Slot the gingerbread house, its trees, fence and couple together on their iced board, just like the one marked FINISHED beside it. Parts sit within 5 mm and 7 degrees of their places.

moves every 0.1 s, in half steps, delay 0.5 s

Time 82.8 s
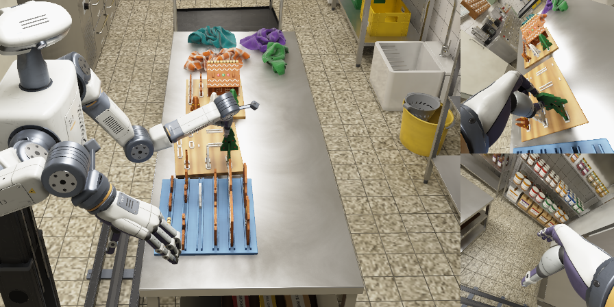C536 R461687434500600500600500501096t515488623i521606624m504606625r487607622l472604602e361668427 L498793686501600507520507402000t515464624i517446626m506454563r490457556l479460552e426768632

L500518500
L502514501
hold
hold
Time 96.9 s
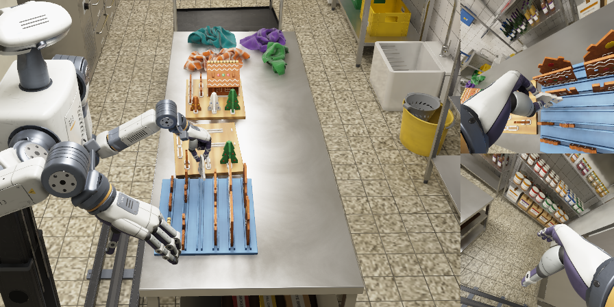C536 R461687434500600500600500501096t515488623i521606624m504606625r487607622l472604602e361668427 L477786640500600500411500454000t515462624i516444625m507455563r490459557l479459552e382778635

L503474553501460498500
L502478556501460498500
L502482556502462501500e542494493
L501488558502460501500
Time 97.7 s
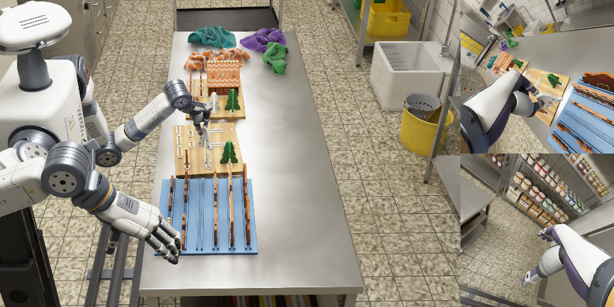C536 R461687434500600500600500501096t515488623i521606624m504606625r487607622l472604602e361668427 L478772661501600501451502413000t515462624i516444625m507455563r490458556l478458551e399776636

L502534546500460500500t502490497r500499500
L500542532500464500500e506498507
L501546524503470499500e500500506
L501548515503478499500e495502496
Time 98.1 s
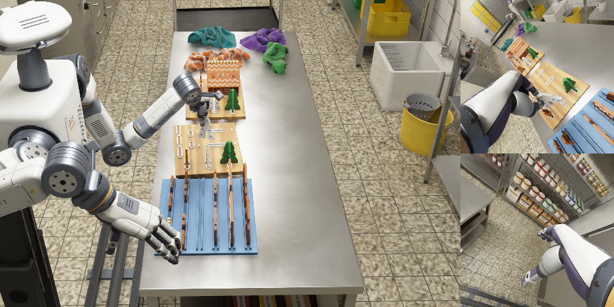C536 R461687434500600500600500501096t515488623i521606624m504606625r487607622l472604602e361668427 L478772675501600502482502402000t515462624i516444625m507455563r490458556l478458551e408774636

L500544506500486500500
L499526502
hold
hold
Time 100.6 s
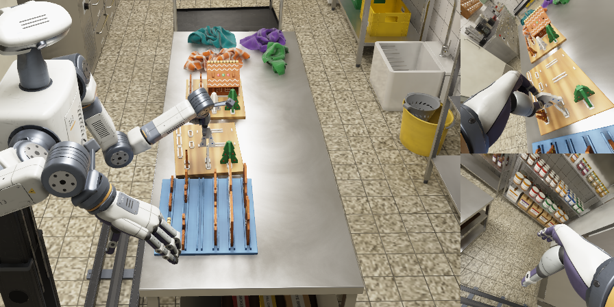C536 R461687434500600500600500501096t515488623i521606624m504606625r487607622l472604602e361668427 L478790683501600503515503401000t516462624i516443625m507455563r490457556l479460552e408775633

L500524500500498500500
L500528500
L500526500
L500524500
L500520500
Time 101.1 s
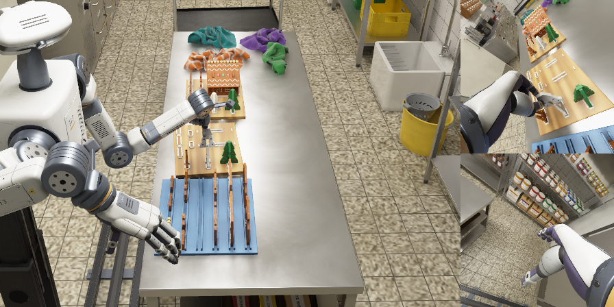C536 R461687434500600500600500501096t515488623i521606624m504606625r487607622l472604602e361668427 L478790683501600503515503401000t516462624i516443625m507455563r490457556l479460552e408775633

L500514500
L500512500
hold
hold
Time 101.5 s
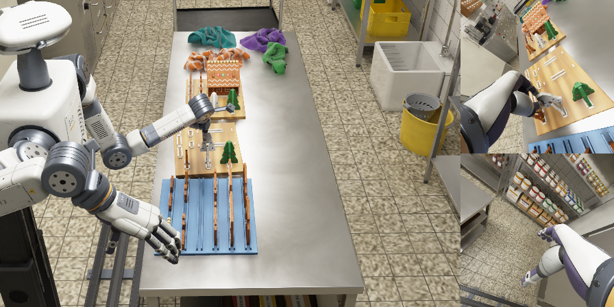C536 R461687434500600500600500501096t515488623i521606624m504606625r487607622l472604602e361668427 L478795683501600503515503401000t516462624i516443625m507455563r490457556l479460552e407775632

hold
L500508500
L500514500
L498516499
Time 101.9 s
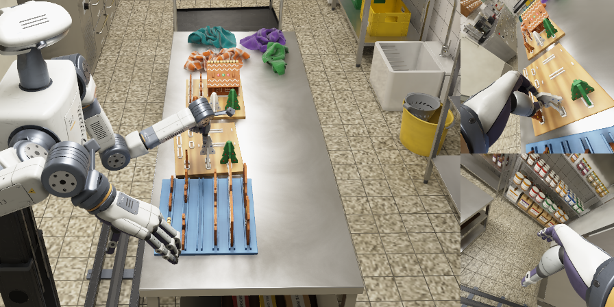C536 R461687434500600500600500501096t515488623i521606624m504606625r487607622l472604602e361668427 L479799683501600503515503401000t516462624i516443625m507455563r490457556l479460552e406776631

L500512500
hold
hold
L500500500
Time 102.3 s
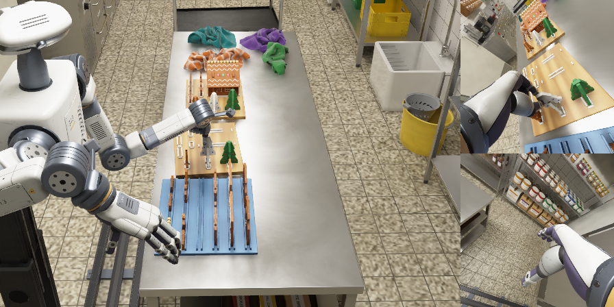C536 R461687434500600500600500501096t515488623i521606624m504606625r487607622l472604602e361668427 L479800683501600503515503401000t516462624i516443625m507455563r490457556l479460552e406776631

hold
hold
L500502500
L500504500
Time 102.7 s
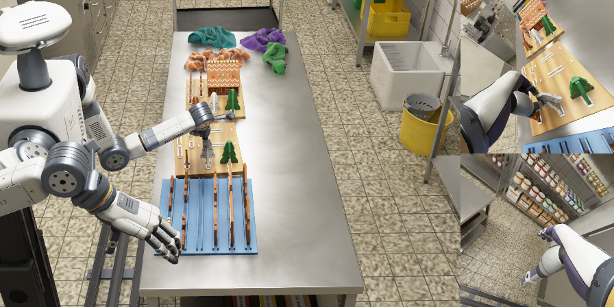C536 R461687434500600500600500501096t515488623i521606624m504606625r487607622l472604602e361668427 L478802683501600503515503401000t516462624i516443625m507455563r490457556l479460552e405776631

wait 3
L500512500
L500526500
L500532500e490502509
L500528500e487500516
L500522500e488500519
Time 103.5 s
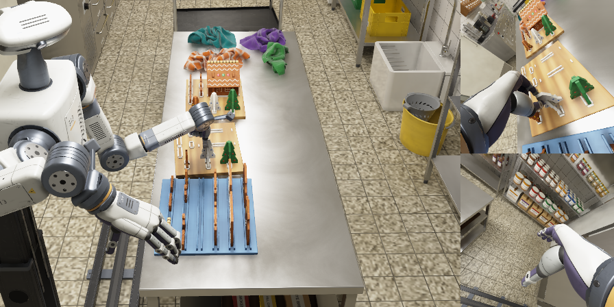C536 R461687434500600500600500501096t515488623i521606624m504606625r487607622l472604602e361668427 L478803683501600503515503401000t516462624i516443625m507455563r490457556l479460552e405776631

L500518500e492498514
L500510500e496500509
hold
hold
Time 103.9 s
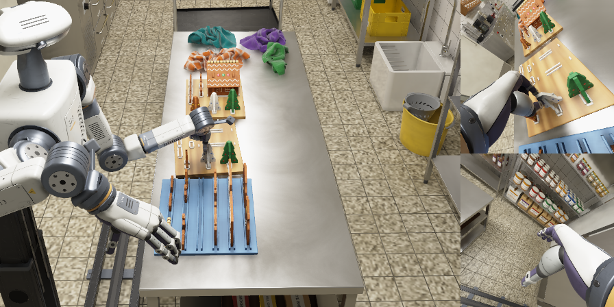C536 R461687434500600500600500501096t515488623i521606624m504606625r487607622l472604602e361668427 L479808683501600503515503401000t516462624i516443625m507455563r490457556l479460552e404776631

hold
Lt501493498i501507498l500501501
Lt500498499i500502499l500500501
Lt500501500i500499500l500499500
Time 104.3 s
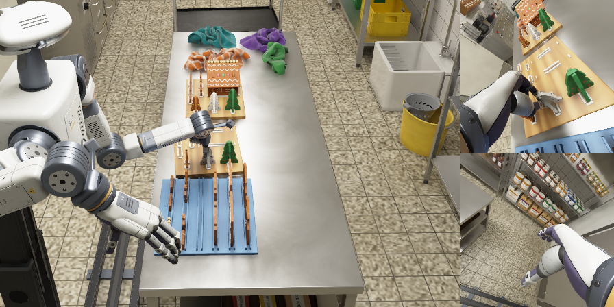C536 R461687434500600500600500501096t515488623i521606624m504606625r487607622l472604602e361668427 L478811683501600503515503401000t516462624i516443625m507455563r490457556l479460552e402776634

Lt500503500i500497500l500499500
Lt500505500i499495500
Lt500509500i499493500m500502503r500502503l500500502
Lt500507500i499495500m500502505r500501503
Lt500504500m500501507r500502506l501501505
L500496500r500500504
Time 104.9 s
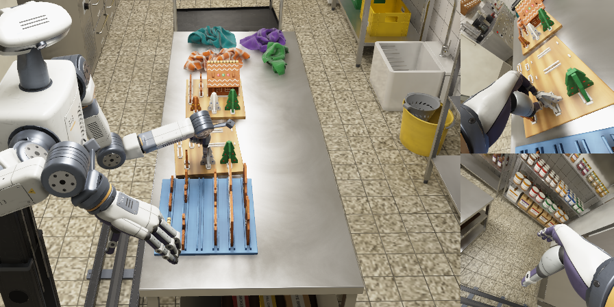C536 R461687434500600500600500501096t515488623i521606624m504606625r487607622l472604602e361669427 L478811683501600503515503401000t515463624i516442625m507455563r490457556l479460553e402776634

L500480500r500500504l500501504
L500460500m500500502r500500502l500500502
L498442499m500500502r500500502
L499434497m499500502
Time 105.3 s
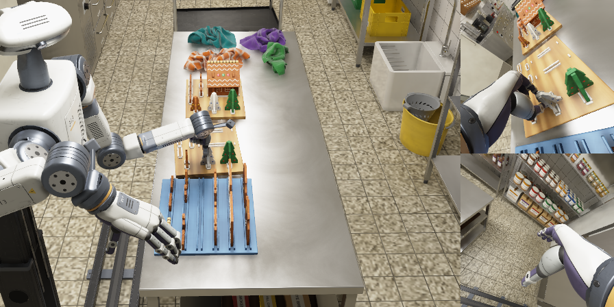C536 R461687434500600500600500501096t515488623i521606624m504606625r487607622l472604602e361669427 L479811683501600503515503401009t515470624i515436625m507457566r490458559l478460554e402776634

L499438497m499500502r500501501
L501450498r500501501
L500472500m500499502
Lr500500501
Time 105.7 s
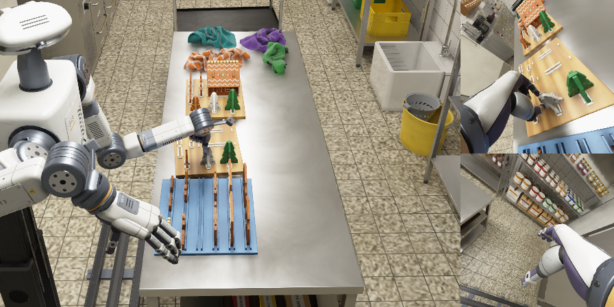C536 R461687434500600500600500501096t515488623i521606624m504606625r487607622l472604602e361669427 L478805683501600503515503401010t515471624i515435625m507457571r490459564l479461559e403776635

L500500500
L500500500
Lt500506500i500494500
Lt500518500i500482500
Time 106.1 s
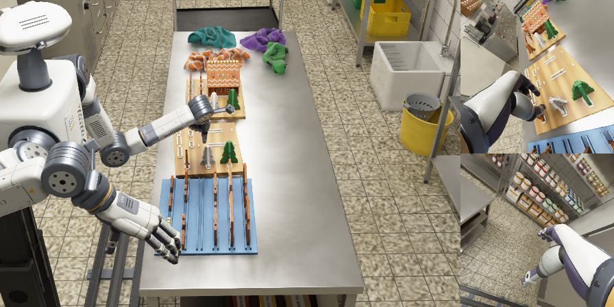C536 R461687434500600500600500501096t515488623i521606624m504606625r487607622l472604602e361669427 L478794683501600503515503401010t515472624i515435625m506457573r490459565l479461559e406775636

Lt500529500i500472500
Lt500531500i500470500
Lt500522499i500480499
Lt500513498i500488498
hold
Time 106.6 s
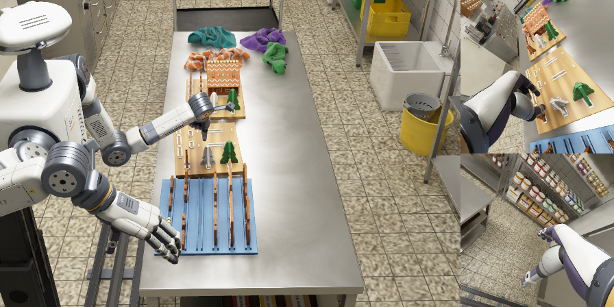C536 R461687434500600500600500501096t515488623i521606624m504606625r487607622l472604602e361669427 L478793683501600503515503401012t515473624i515434625m506456575r490459566l479461559e406775636

hold
hold
hold
hold
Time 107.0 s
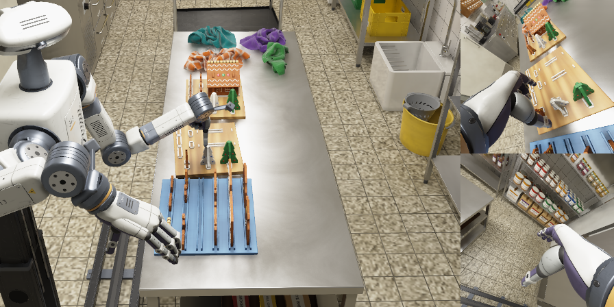C536 R461687434500600500600500501096t515488623i521606624m504606625r487607622l472604602e361669427 L478793683501600503515503401064t515507624i515399625m506456575r490459566l479461559e406775636

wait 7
L499484497500506500500t500488502i500512502
L499468497500514500500t500483502i500517502e493496517
L498460495500522500500t500485501i500515501e486496525
L495464492499530502500t500490500i500511500
L492464488499536502500t500491500i500511500
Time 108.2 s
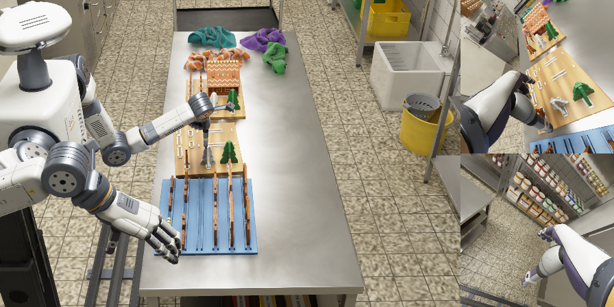C536 R461687434500600500600500501096t515488623i521606624m504606625r487607622l472604602e361669427 L478793683501600503515503401071t515512623i515394624m506456575r490459566l479461559e406775636

L489468483500538500500t500489500i500511500
L487470478500538500500t500490500i500512500
L484476475499536502500t500491500i500512500
L483484472499538502500t500491500i500511500
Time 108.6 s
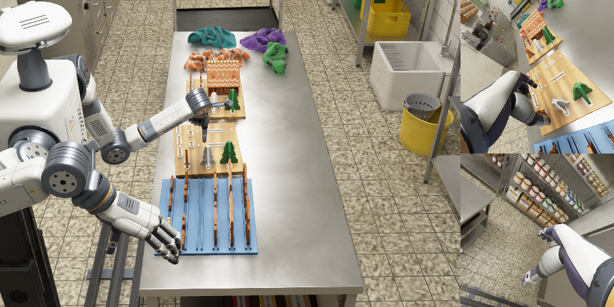C536 R461687434500600500600500501096t515488623i521606624m504606625r487607622l472604602e361668427 L478788682501600503507503400048t515497625i515410626m506456575r490459566l479461559e405775639

L482492469500538500500t500491500i500506500
L481500467500538500500t500498499i500504499
L481506467500538500500t500494498i500509498m500500498r500500499l500500499
L482512469497538501500t500498499i500502499m500500499r500501500l500500501
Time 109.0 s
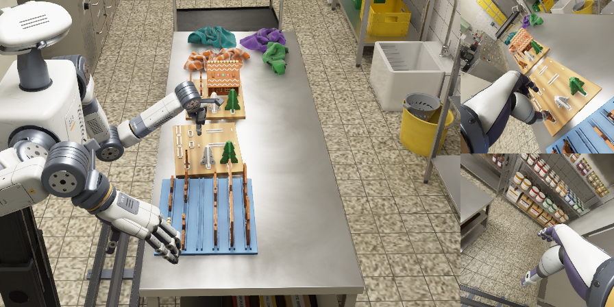C536 R461687434500600500600500501096t515488623i521606624m504606625r487607622l472604602e361668427 L476781678501600502480503402030t515485625i515424626m506456575r490459566l479461559e399775642

L482516469497536501500t500494499i500504499m500500499r500500499l500500499
L483522472500536500500t500491499i501506499m500500497r500500497l501500498e443492514
L485526473500538500500t500490498i501508498e440488517
L486528475499538502500t499502501i499495501m500500502r500500502l500500501
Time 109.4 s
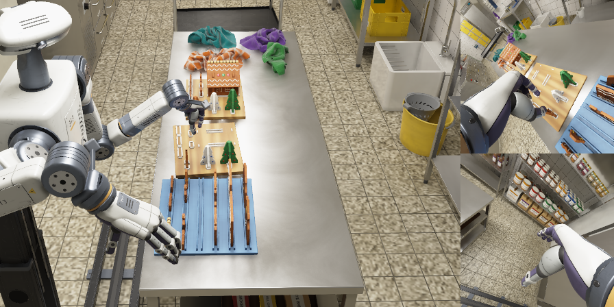C536 R461687434500600500600500501096t515488623i521606624m504606625r487607622l472604602e361668427 L472779672501600502454503411015t515476625i515434626m506456575r490459566l479461559e390775644

L487528478497538501500t500505502r500500502
L488530480498538499500i499492502m500500502
L488532482500538500500m500500501r500500501l500500501
L489534485500538500500
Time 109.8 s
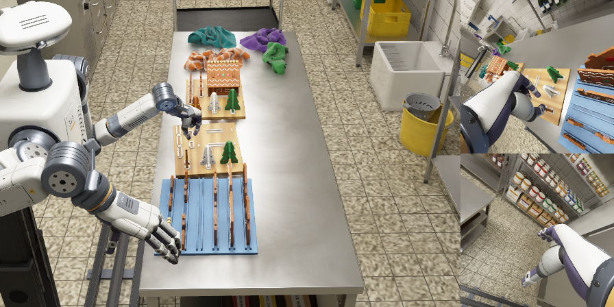C536 R461687434500600500600500501096t515488623i521606624m504606625r487607622l472604602e361669427 L469782666501600502432502427006t515470623i516440624m506456572r490460564l479461558e378774646

L492536486498538499500
L494538489498536499500
L493536491499536502500
L495536492499534502500
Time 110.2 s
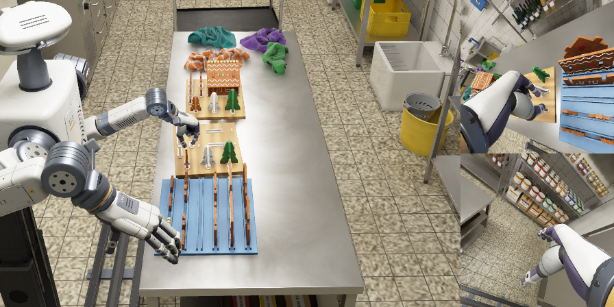C536 R461687434500600500600500501096t515488623i521606624m504606625r487607622l472604602e361668427 L466788661501600501414501448009t515471624i515436625m506456574r490460565l479461559e368771649

L498534495500528500500
L499534497500520500500
L499532497500514500500
L499520497500508500500
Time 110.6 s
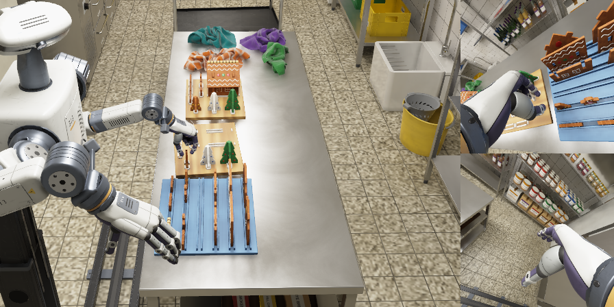C536 R461687434500600500600500501096t515488623i521606624m504606625r487607622l472604602e361668427 L464795658501600500404501473010t515471625i515435625m506456575r490460566l479461560e360766655

hold
hold
L500516500
L500532500
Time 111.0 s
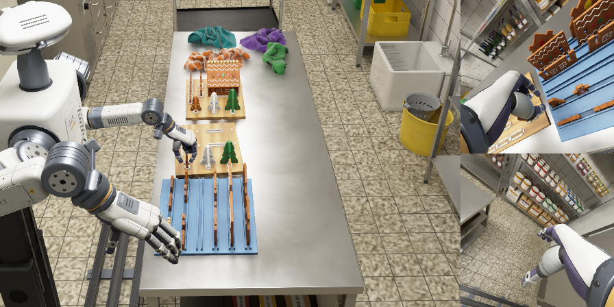C536 R461687434500600500600500501096t515488623i521606624m504606625r487607622l472604602e361668427 L463803657500600501400500494010t515471625i515435625m506456575r490460566l479461560e357762660

L500542500
L501542503
L501538503
L500532500
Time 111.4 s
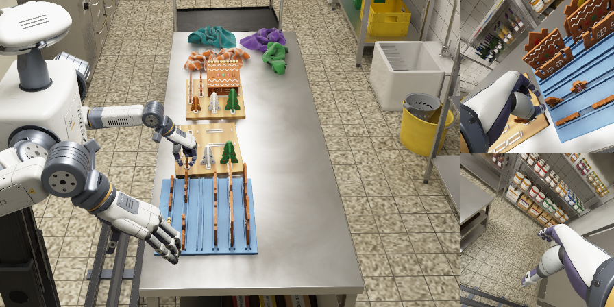C536 R461687434500600500600500501096t515488623i521606624m504606625r487607622l472604602e361668427 L463805656500600501400500498010t515471625i515435625m506456575r490460566l479461560e357762661

L501526498
L500520500
L500512500
hold
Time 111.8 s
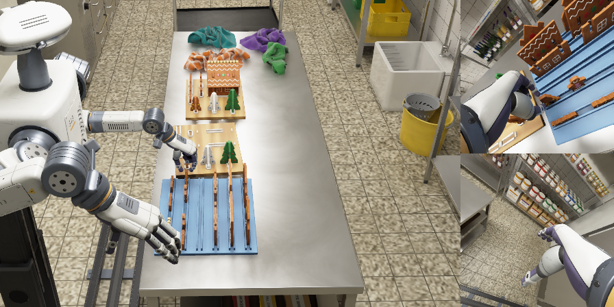C536 R461687434500600500600500501096t515488623i521606624m504606625r487607622l472604602e361668427 L463813657500600500400500497010t515471625i515435625m506456575r490460566l479461560e357763659

hold
hold
Lt500493500i500504500
hold
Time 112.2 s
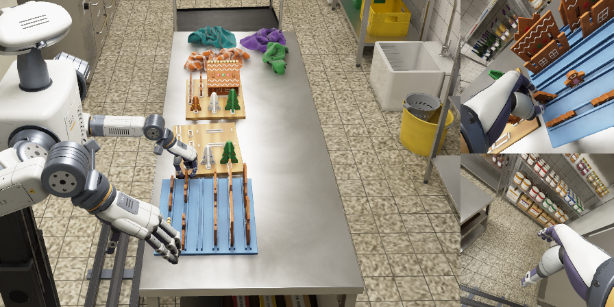C536 R461687434500600500600500501096t515488623i521606624m504606625r487607622l472604602e361668427 L463819657500600500400500497010t515471625i515435625m506456575r490460566l479461560e357764657

Lt500494500i500505500
Lt500494499i501505500
Lt500495500i501505500
Lt500495500i501505500
Lt500498499i500503499
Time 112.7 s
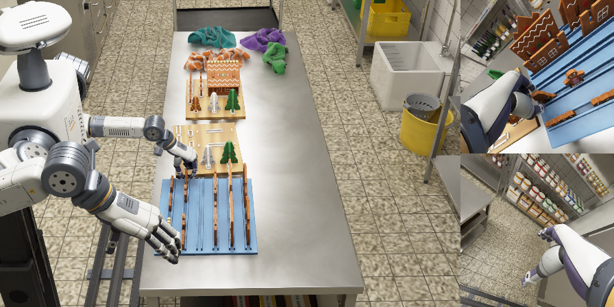C536 R461687434500600500600500501096t515488623i521606624m504606625r487607622l472604602e361668427 L463819656500600501400500497006t515468625i515437625m506456575r490460566l479461560e357764657

Lt501494497i501507497m500500498r500500498l500500499
Lt501490496i502510496m500500497r500500497l501500497
Lt501489496i502510496m500500497
L500490500t501489496m500500497r500500497l501499497
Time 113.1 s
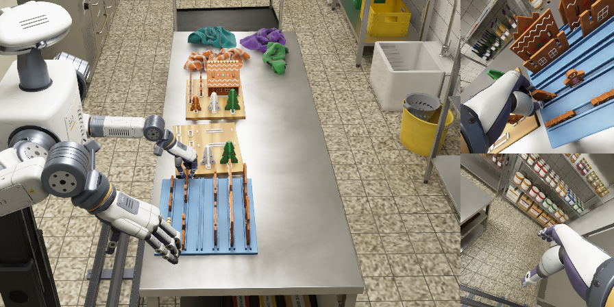C536 R461687434500600500600500501096t515488623i521606624m504606625r487607622l472604602e361668427 L463819656500600501400500497000t515462625i516442626m506456575r490460566l479461560e357764657

L500472500m500500497r500500497l501500497
L499458502498494499500m500500497l500500498
L499452502498484499500i501510497m500500497r499500497l500500498
L499456504500474500500
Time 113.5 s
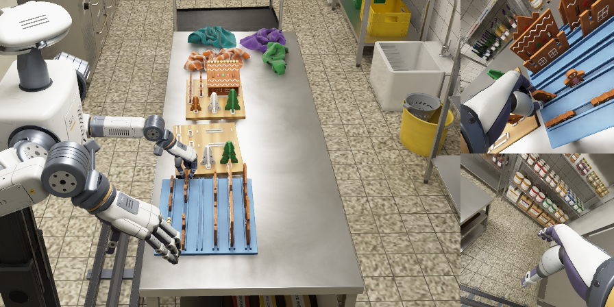C536 R461687434500600500600500501096t515488623i521606624m504606625r487607622l472604602e361668427 L463819656500600501400500497000t515462624i517443625m506456572r491460564l479461558e357764657

L500458506503466499500m500500497r500499497l500499498
L500462506500462500500
L499464508500460500500m500500497r500499498l500499498
L498466512500462500500
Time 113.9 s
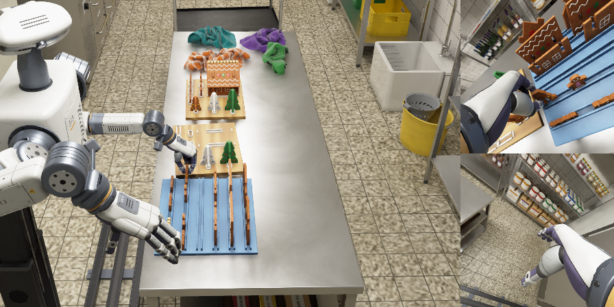C536 R461687434500600500600500501096t515488623i521606624m504606625r487607622l472604602e361668427 L463813657500600500400500494000t516461624i517443625m506456569r491460561l479461555e357763658

L497466514501462498500m500499498r499499499l500499499
L496466516500462500500
L497466518502460501500
L496468520502460501500i501511496m500500499r500498499
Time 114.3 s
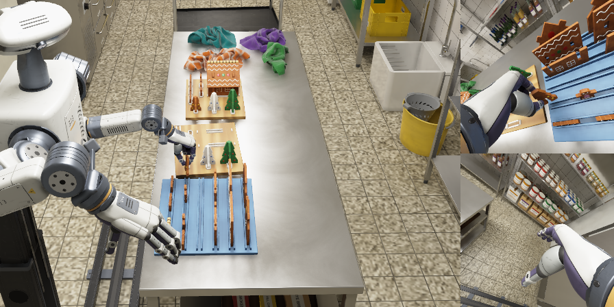C536 R461687434500600500600500501096t515488623i521606624m504606625r487607622l472604602e361668427 L463804658501600500405501470000t515461624i516443625m506456566r490459558l479460552e357768650

L496470520500462500500
L498472523500462500500e535512488
L496474526500460500500e535506505
L495476528502460501500e532504510
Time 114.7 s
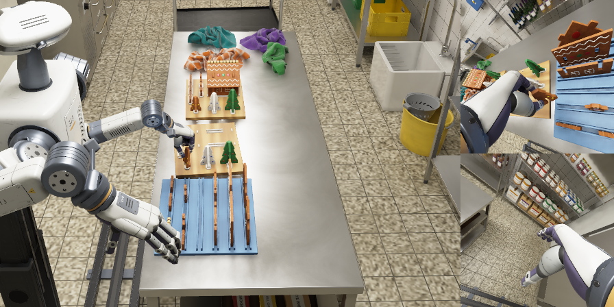C536 R461687434500600500600500501096t515488623i521606624m504606625r487607622l472604602e361668427 L462796662501600501419501441000t515461624i516443625m507455563r490458557l478459551e363773640

L495478530502462501500e535504503
L494484532500462500500e538506496
L493488534500460500500
L493496534500460500500
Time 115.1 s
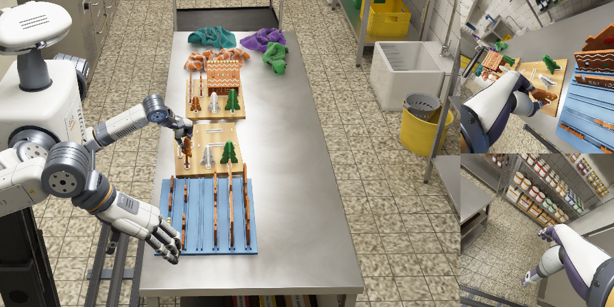C536 R461687434500600500600500501096t515488623i521606624m504606625r487607622l472604602e361668427 L461790666501600501439501421000t515461624i516443625m507455563r490457556l478459551e370776637

L494506532500462500500
L495518530502462501500
L497526525502462501500
L498530516500464500500
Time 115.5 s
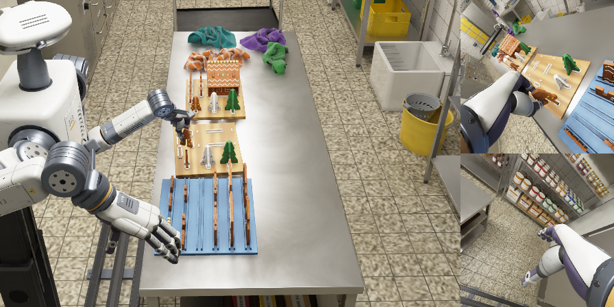C536 R461687434500600500600500501096t515488623i521606624m504606625r487607622l472604602e361668427 L460787672501600501461502408000t515461624i516443625m507455563r490457556l478459551e375777637

L498530510500466500500
L500532506502474501500
L500534504502480501500
L499526502500488500500e500500494
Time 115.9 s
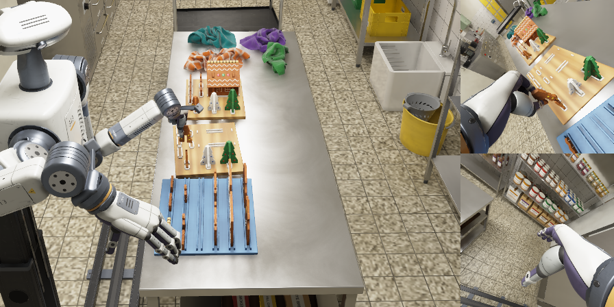C536 R461687434500600500600500501096t515488623i521606624m504606625r487607622l472604602e361668427 L459790679501600502491502400000t515461624i516443625m507455563r490457556l478459551e384778633

Le497500501
L499504502
L500500500
hold
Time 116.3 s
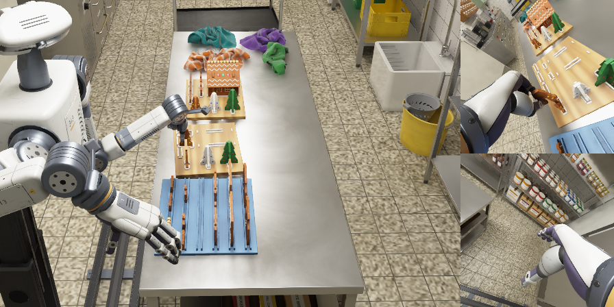C536 R461687434500600500600500501096t515488623i521606624m504606625r487607622l472604602e361668427 L459796681500600503511503401000t515461624i516443625m507455563r490457556l478459551e388779629

hold
Li502511496l501501501
hold
hold
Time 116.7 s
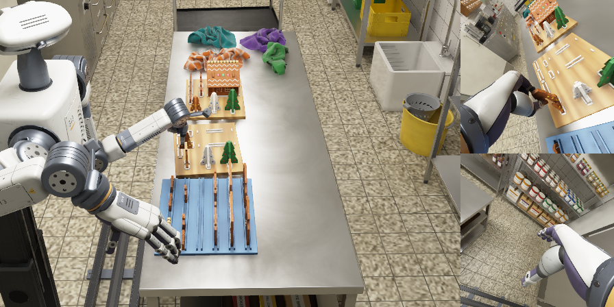C536 R461687434500600500600500501096t515488623i521606624m504606625r487607622l472604602e361668427 L459798681500600502513502401000t515461624i516443625m507455563r490457556l478459551e388779629

Ll501501501
hold
Ll501501501
hold
hold
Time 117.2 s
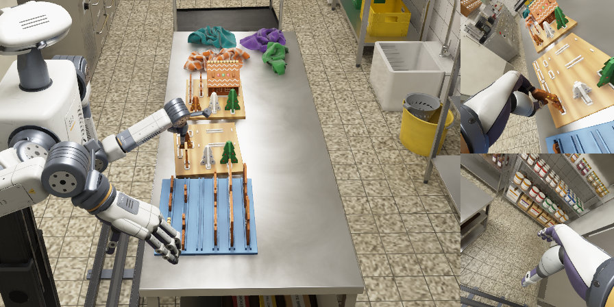C536 R461687434500600500600500501096t515488623i521606624m504606625r487607622l472604602e361668427 L459798681500600502513502401000t515461624i516443625m507455563r490457556l479459552e388779629

hold
L501506498507498498500
L501510498511496498500
L499514497509498499500
L500514500504500500500
L500514500
L500512500
hold
